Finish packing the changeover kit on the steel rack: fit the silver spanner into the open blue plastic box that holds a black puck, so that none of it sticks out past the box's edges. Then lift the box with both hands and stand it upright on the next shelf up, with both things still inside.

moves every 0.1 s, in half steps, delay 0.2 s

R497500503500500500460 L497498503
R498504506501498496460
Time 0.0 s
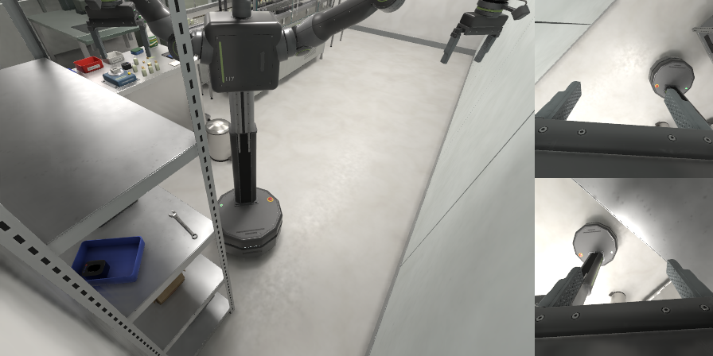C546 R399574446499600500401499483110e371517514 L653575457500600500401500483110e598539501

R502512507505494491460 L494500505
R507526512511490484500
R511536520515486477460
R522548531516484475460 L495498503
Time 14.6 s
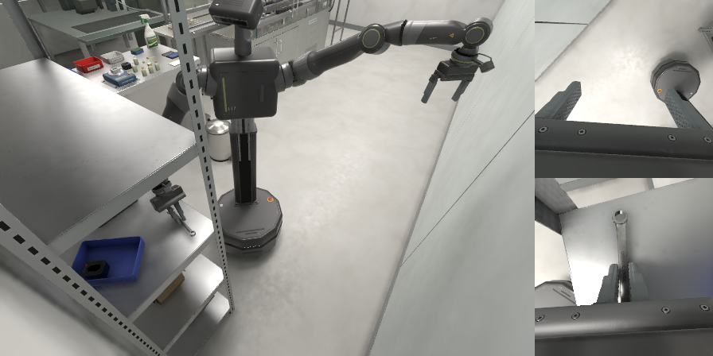C546 R423701393535587465429500430013e379688473 L653608456500600500401500483110e598573501

R473478484500530500500
R468494480498534499500
R468498480498536499500
R468500482500536500500
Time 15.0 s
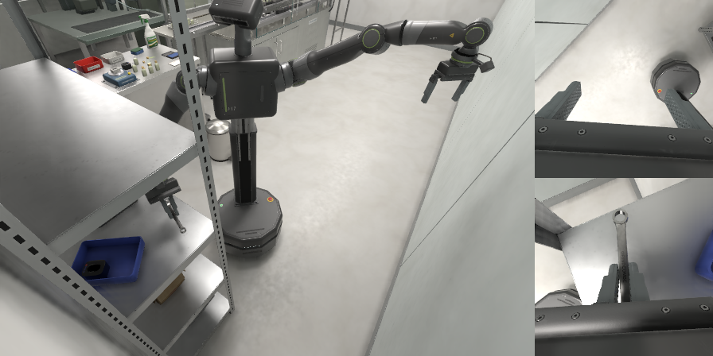C546 R418694389527587458416500446013e377684469 L653608456500600500401500483110e598573501

R470498483500534500500
R470498483500534500500
R470500483500534500500
R468500482500534500500
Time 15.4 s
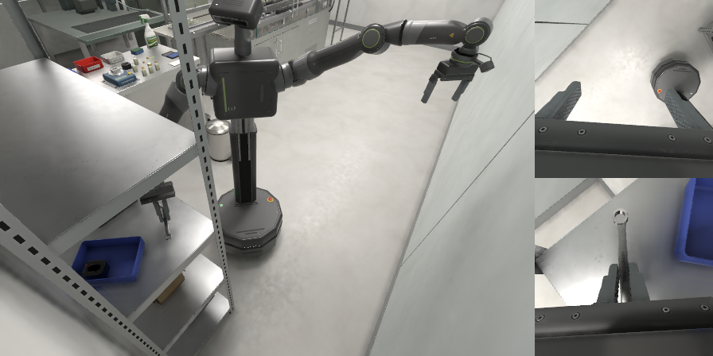C546 R412694385515587452404500470013e378684468 L653608456500600500401500483110e598573501

R468498482500536500500
R469498485500536500500
R469500485500534500500
R469500485500534500500
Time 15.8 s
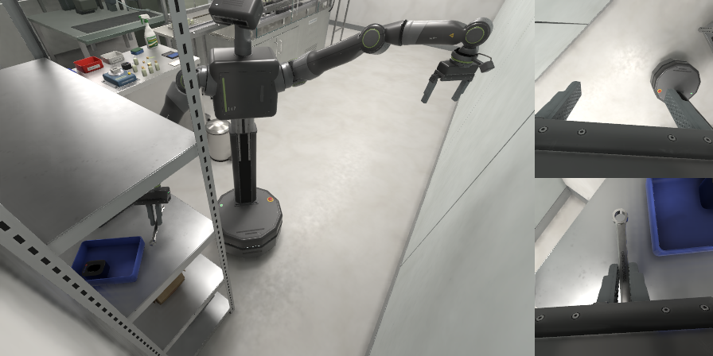C546 R405694381501587450400500497013e380684466 L653608456500600500401500483110e598573501

R469498485500534500500
R469498485499534502500
R469498485499534502500
R471498485498534499500
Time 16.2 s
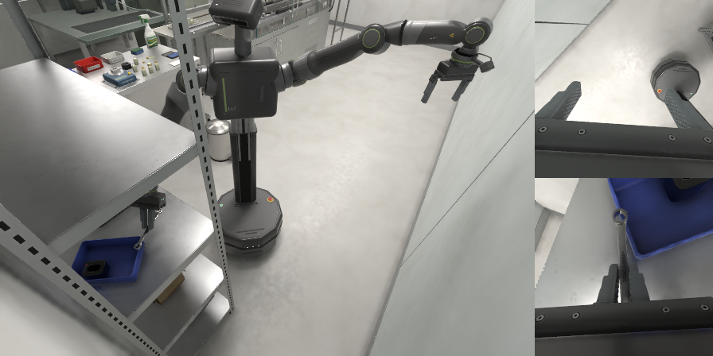C546 R398694377488587452403500524013e383683463 L653608456500600500401500483110e598573501

R471498485498536499500
R468498487500536500500
R468498487500534500500
R468500487500534500500
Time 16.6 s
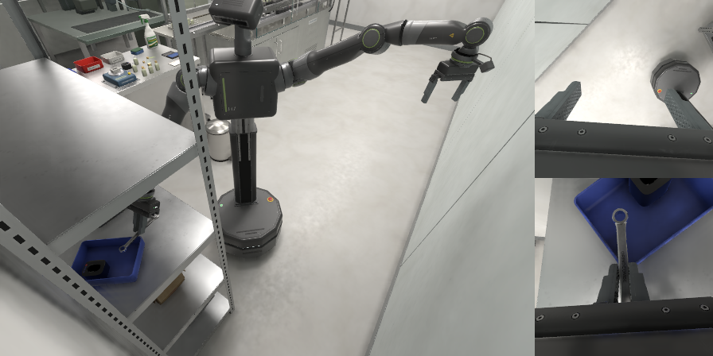C546 R392694373475587456413500549013e386681459 L653608456500600500401500483110e598573501

R470498487500534500500
R470498487500534500500
R470498487500534500500
R470498487500534500500
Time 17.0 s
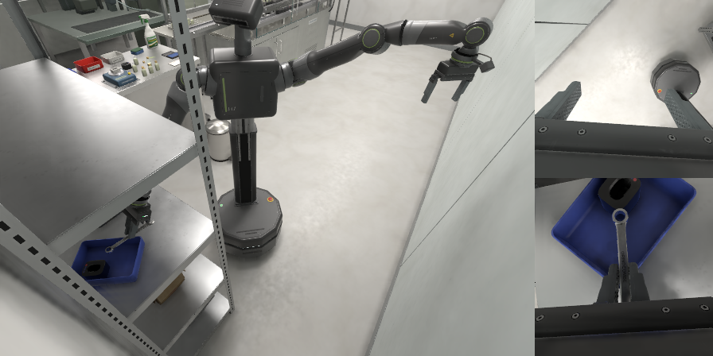C546 R385694370465587465429500570013e389678454 L653608456500600500401500483110e598573501

R472498490500534500500
R472498490499534502500
R470498487499534502500
R472498488500534500500
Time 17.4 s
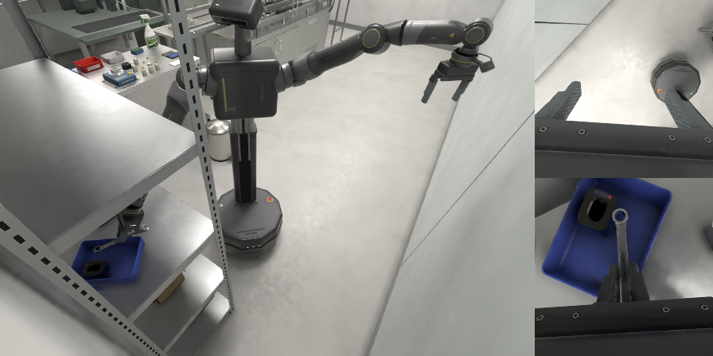C546 R379694366456587475450500587013e392673448 L653608456500600500401500483110e598573501

R472498490498534499500
R472498490498534499500
R474498490500532500500
R481498492500524500500
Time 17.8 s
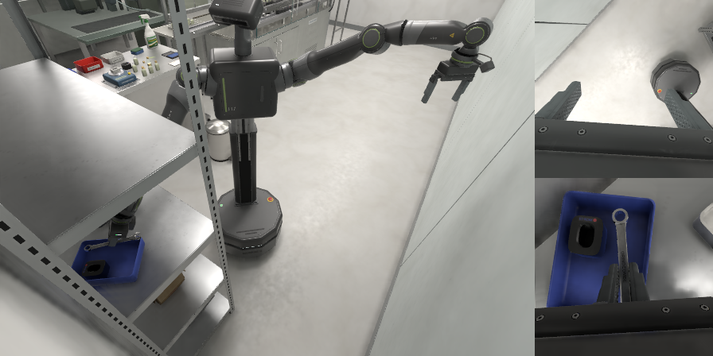C546 R373694363452587488475500597013e395666441 L653608456500600500401500483110e598573501

R488498497500516500500
hold
R497496503
hold
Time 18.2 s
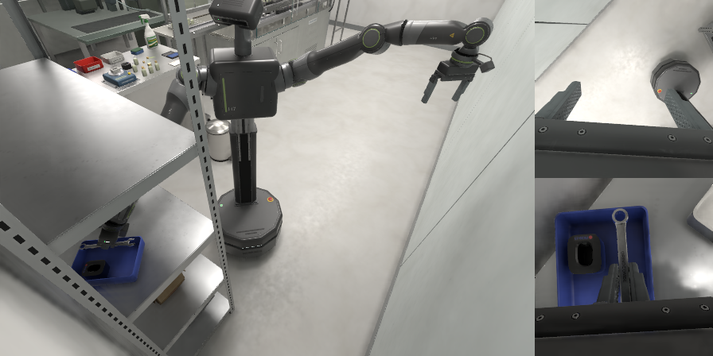C546 R370694362450587495488500599013e397660437 L653608456500600500401500483110e598573501

hold
R496508505500502500500
R494520505
R494534505
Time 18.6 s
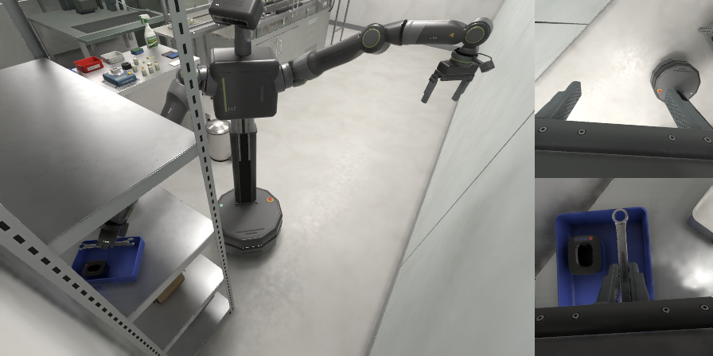C546 R370695362450587495489500599013e397660437 L653608456500600500401500483110e598573501

R494546505
R496548505
R499544504
R501534502
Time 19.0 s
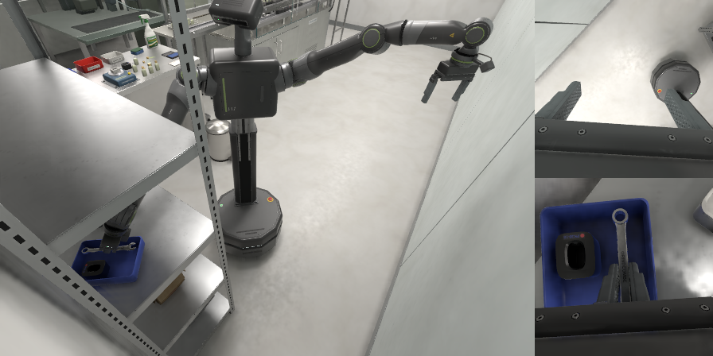C546 R369704362450587495489499599013e398663438 L653608456500600500401500483110e598573501

R501520504498500499513
R499508504
hold
hold
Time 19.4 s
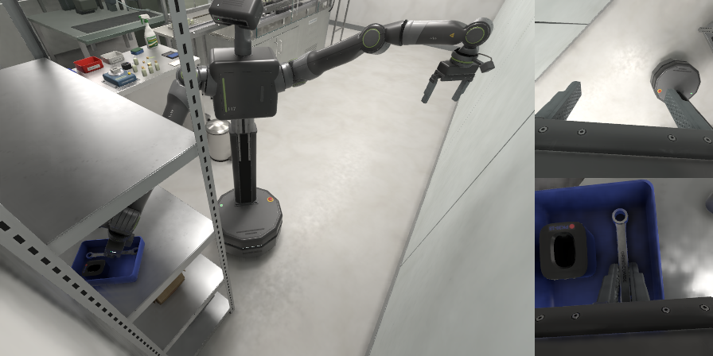C546 R369710362450587494489500599013e399664439 L653608456500600500401500483110e598573501

hold
hold
hold
hold
hold
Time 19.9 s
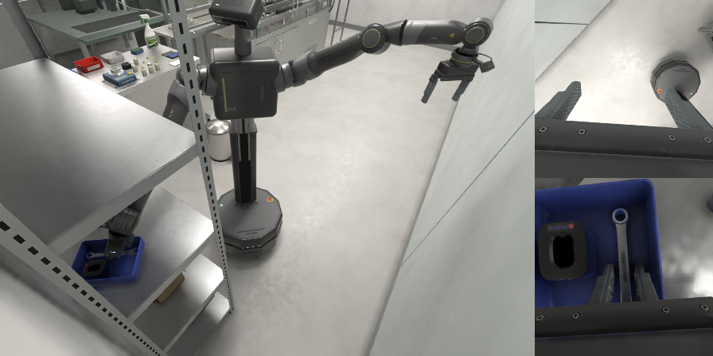C546 R369710362450587494489500599026e399664439 L653608456500600500401500483110e598573501

hold
R498498506
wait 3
R499474504
R497448503500498500500
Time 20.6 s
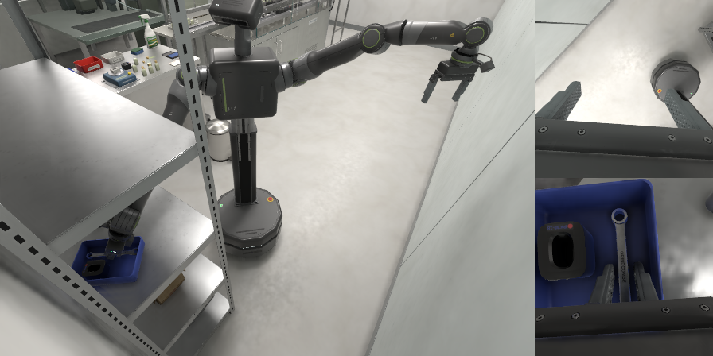C546 R369710362450587494489500599026e399664439 L653608456500600500401500483110e598573501

R493430502501492498500
R489426501501486498500
R482446499501478498500
R478474498501470496500
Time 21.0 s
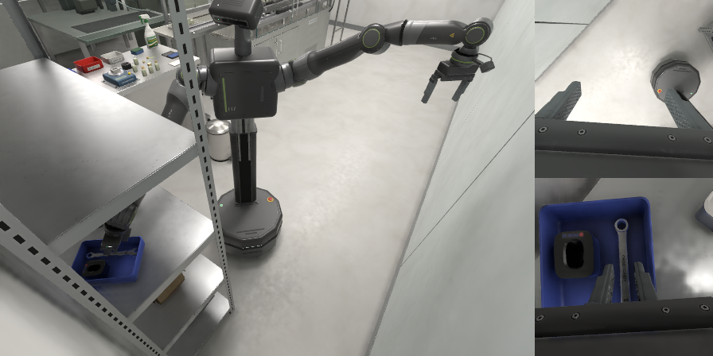C546 R368698362451587492485500599026e395662439 L653608456500600500401500483110e598573501

R476486497501466496500
R476488497501466496500
R477490500503466497500
R479490500502466499500
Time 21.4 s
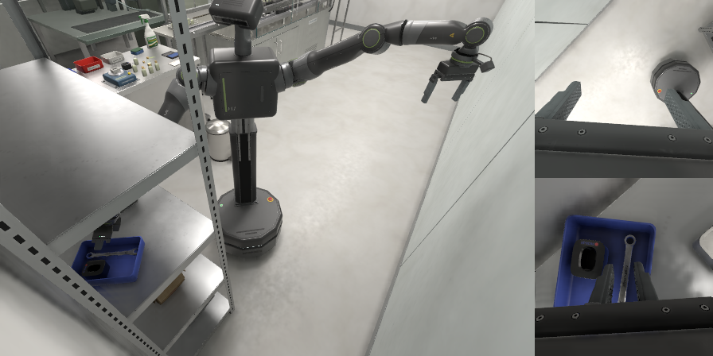C546 R364692361456588482462500593026e387662442 L653608456500600500401500483110e598573501

R481492501501466498500
R481494501501466498500
R480496503502466499500
R480498503504466499500
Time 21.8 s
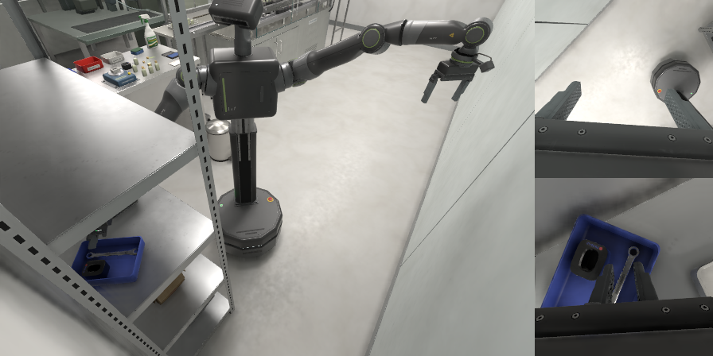C546 R360690360463589473439499579026e380662446 L653608456500600500401500483110e598573501

R482498503502466499500
R484500504502466499500
R482500505502466499500
R481502507502466499500
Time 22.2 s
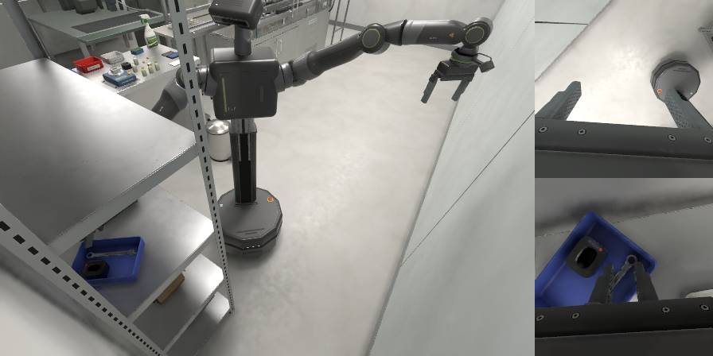C546 R356690361472590467420498560026e374661450 L653608456500600500401500483110e598573501

R483506508502466499500
R483506508501468498500
R483508508501466498500
R483510510501466498500
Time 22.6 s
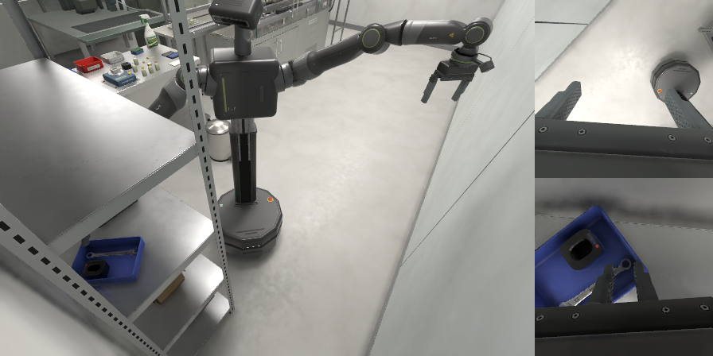C546 R352691361482591463407497537026e368659453 L653608456500600500401500483110e598573501

R484510512501466498500
R484510512499466498500
R484512512499466498500
R485512514498470499500
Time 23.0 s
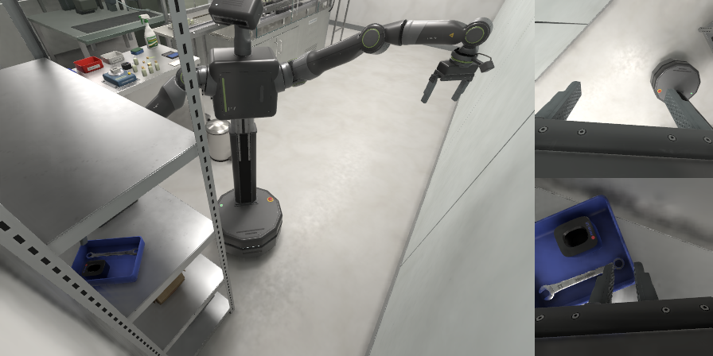C546 R348693363494591460401499512026e364657456 L653608456500600500401500483110e598573501

R488510511496476499500
R491506508496484499500
R496500505498492499500
hold
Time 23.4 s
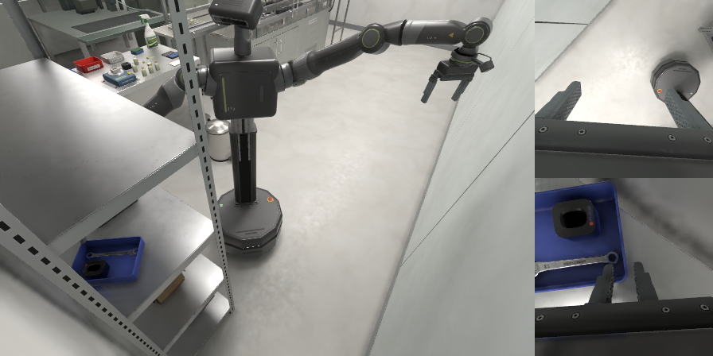C546 R345696365504591458400500491026e361657459 L653608456500600500401500483110e598573501

hold
hold
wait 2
R503500503
hold
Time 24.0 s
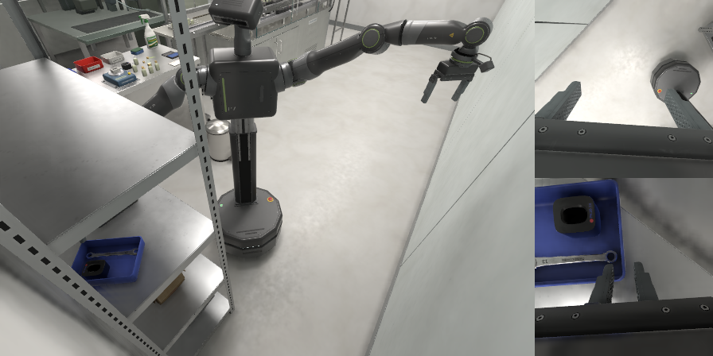C546 R345696365505590458401500489026e361656459 L653608456500600500401500483110e598573501

hold
hold
R501506496
R501516490
R503530484
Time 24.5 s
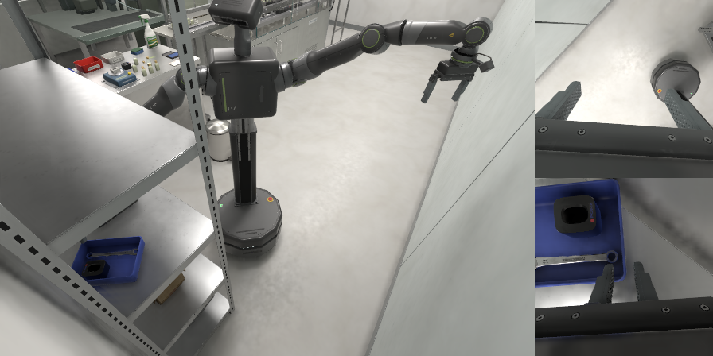C546 R345697365505590458401500489026e362657458 L653608456500600500401500483110e598573501

R504538480
R503534484
R500522492
R501510498
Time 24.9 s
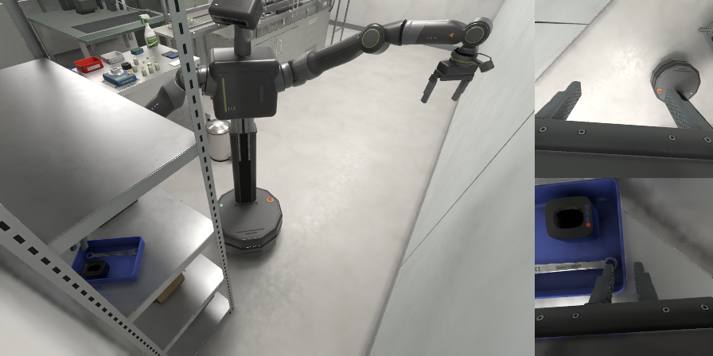C546 R346704361505591458401500488026e367657453 L653608456500600500401500483110e598573501

hold
R501498504
R501498504500500500474
hold
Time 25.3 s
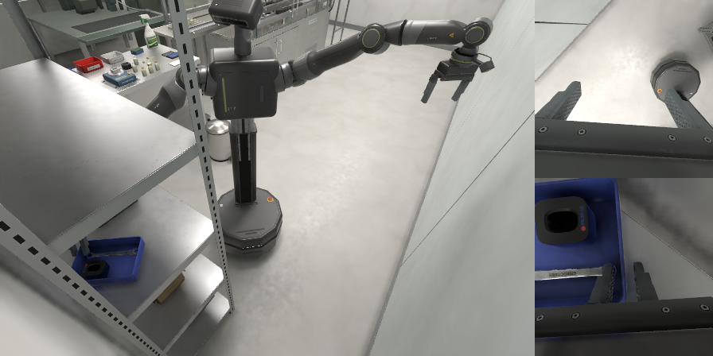C546 R346707359505590458401500489026e368657452 L653608456500600500401500483110e598573501

hold
hold
hold
hold
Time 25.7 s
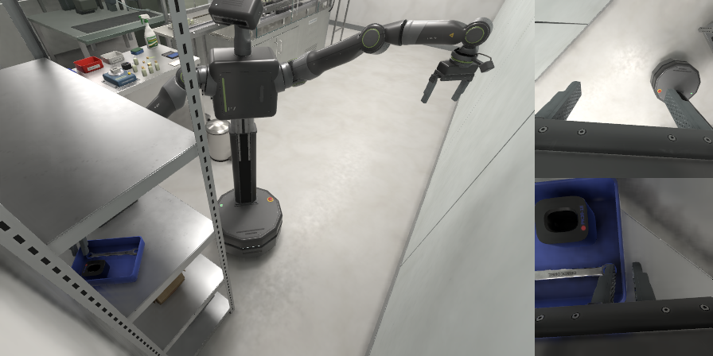C546 R346707359505591458401500489007e368657452 L653608456500600500401500483110e598573501

hold
hold
R516500511500492500500
R532500520500482500500
R547500532500478500500
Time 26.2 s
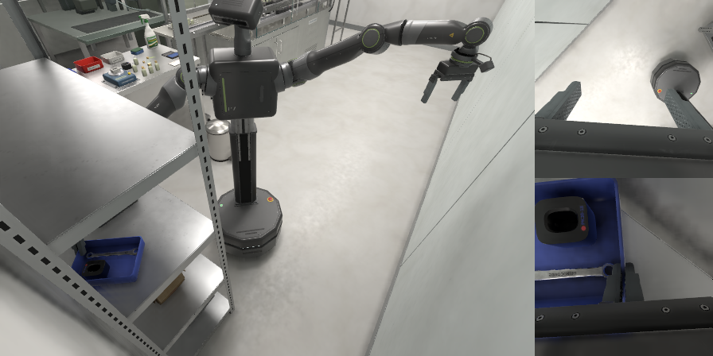C546 R347707360505591458401500486004e368658453 L653608456500600500401500483110e598573501

R557500546500478500500
R561500555501480498500
R558500559501484498500
R557500560501488498500
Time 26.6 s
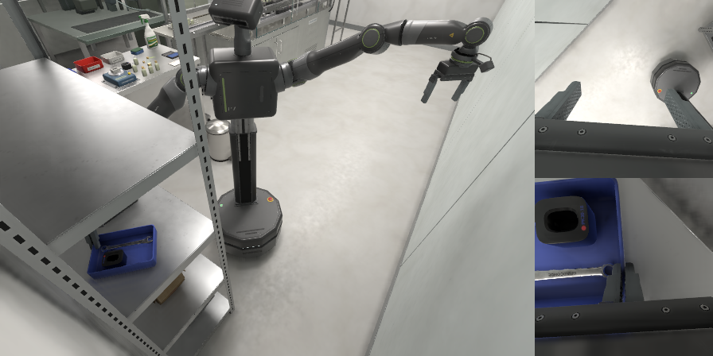C546 R359707368512591459404500471004e363665463 L653608456500600500401500483110e598573501

R555500560501490498500
R553500561500492500500
R552500563500494500500
R550500563501494498500
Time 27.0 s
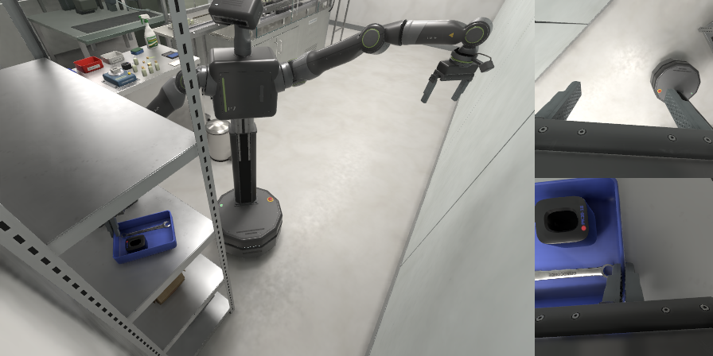C546 R371707381515591460407499464004e358670475 L653608456500600500401500483110e598573501

R550500563501494498500
R550500565501496498500
R548500564501496498500
R548500564
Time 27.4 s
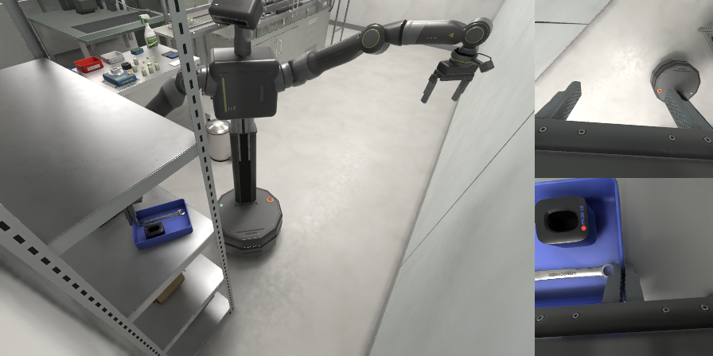C546 R382707394516591461408500461004e354672485 L653608456500600500401500483110e598573501

R547500562500498500500
R536500548
R525500534501498498522
R513500520
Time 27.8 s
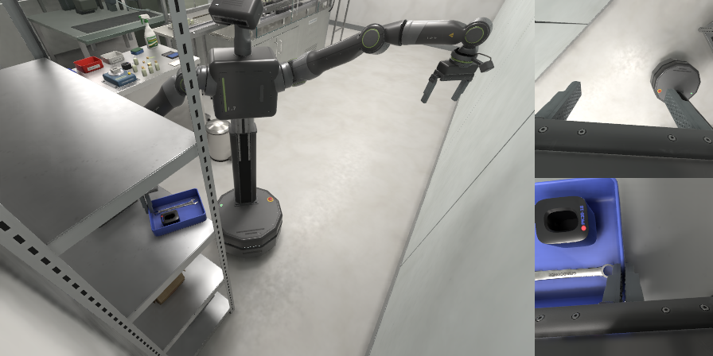C546 R392707407517591461409499460004e353674493 L653608457500600500401500483110e598573500

hold
hold
hold
hold
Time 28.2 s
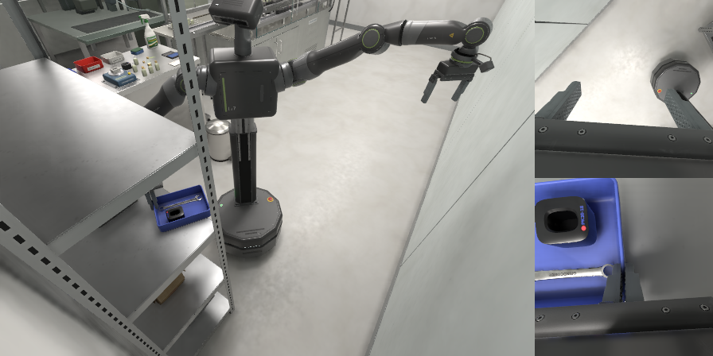C546 R394707409517591461409500459016e353674495 L653608457500600500401500483110e598573500

hold
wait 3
R498498499
hold
R498500501
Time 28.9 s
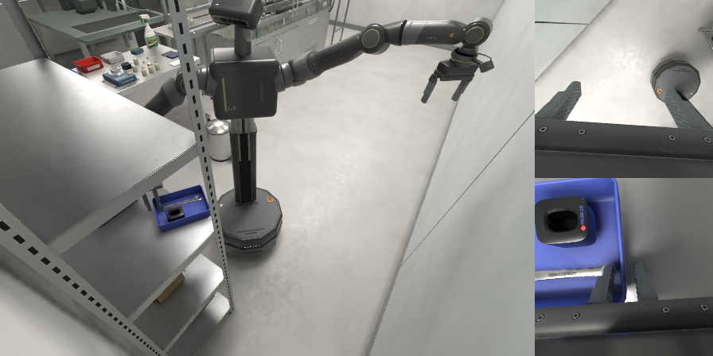C546 R394707409518591461409500459026e353674494 L653608457500600500401500483110e598573500

hold
hold
R498488508 L492516506497504503461
R494474513 L487534509496508507500
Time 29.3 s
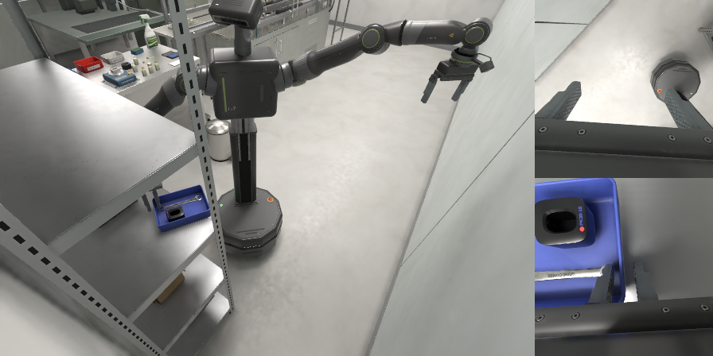C546 R393707409518591461409500459026e353674494 L653608456500600500401500483110e598573500

R489454516 L478554517493512510500
R484440512497498497500 L470572525490516514500
R479442488490498491500 L462582529487520515500
R474452459485500487500 L459586528485520514500
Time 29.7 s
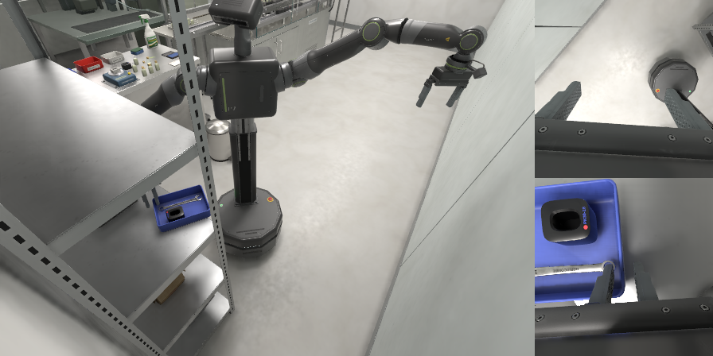C546 R392700411518590461409500459026e345663495 L650618458494600497401493490108e600569513

R474458440482500484500 L456586523486520513500
R473462436480498482500 L455586518486520513500
R474468445482498484500 L456584516486520513500
R478470454485500487500 L460578515486518513500
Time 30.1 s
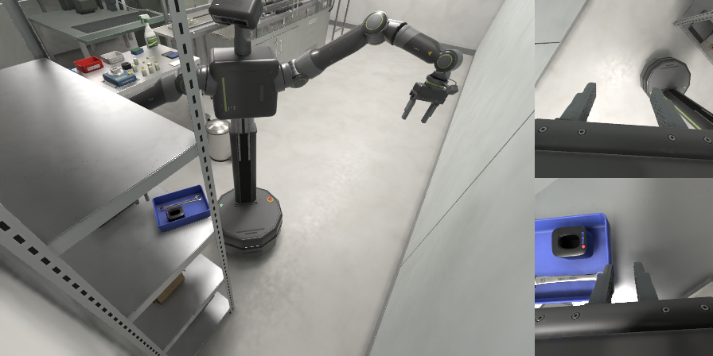C546 R387689401527583451410505458026e341653494 L641637463482598488402483507071e609575531

R484476468488500490500 L469558514491514510500
R489486482493500496500 L478538512494510507500
R494494492496500499500 L487518509
R498498499
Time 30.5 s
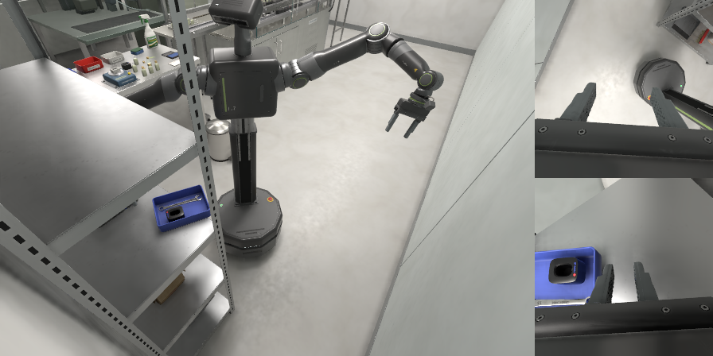C546 R382684392535575444411508456026e341651492 L633653465472595483405476521071e615586539

hold
hold
hold
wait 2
R501500504
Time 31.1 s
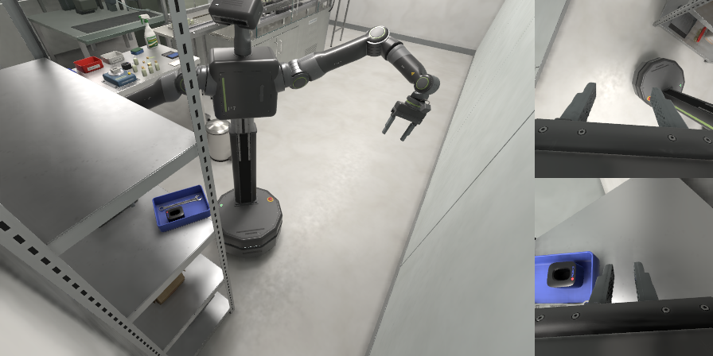C546 R382684391535574443411508456026e341651492 L633654466472594482406476522071e616587540

hold
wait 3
R499496502 L498502506
Re499504496 L498506506e497502495
L496510505e497508495
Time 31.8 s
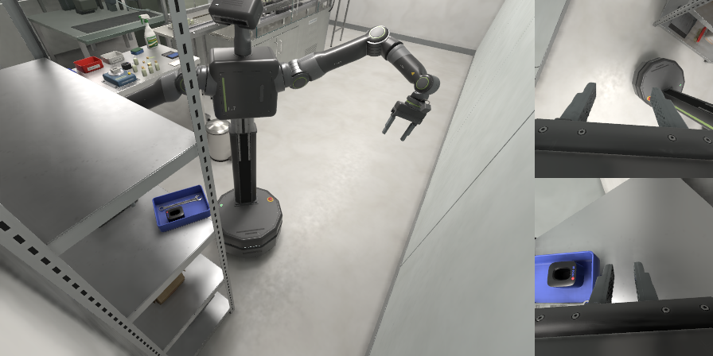C546 R382684391535574443411508456026e341651492 L633654466472594482406476522071e616587540

Re497506495 L497512503e497510495
Re497506495 L499516504e497514495
Re497506495 L498520506e499518498
Re495506494 L498522506e499520498
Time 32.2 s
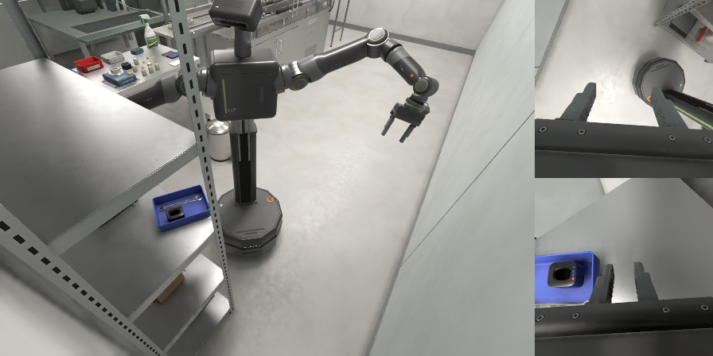C546 R382683391535574443411508456026e340652492 L632657466472594482406476522071e616590540

R497498503e495508494 L498526506e497524495
Re495508494 L498528506e497528495
Re495510494 L499530504e497530495
Re496510493 L499534504e497532495
